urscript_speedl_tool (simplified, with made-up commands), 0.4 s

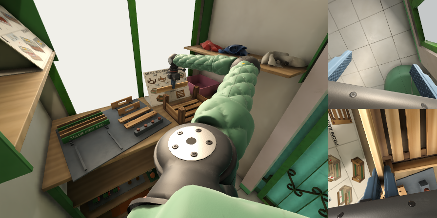R 73 470 1005, -1 100 0, 51 0 -86, 8. L -529 609 -408, -11 98 -14, 7 15 99, 110. Base. Head -72 34. Camera 661, 0 56 83, 100 0 0

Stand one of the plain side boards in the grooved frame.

right: speedl(in_tool([0.138, -0.007, 0.022, 0.00, 0.01, 0.03]), a=5)
right: rq_move(255)
left: speedl(in_tool([0.000, 0.000, 0.000, 0.00, 0.00, 0.00]), a=5)
left: rq_move(0)
set_base([0.000, 0.000, 0.000])
set_head([0.00, 0.00])
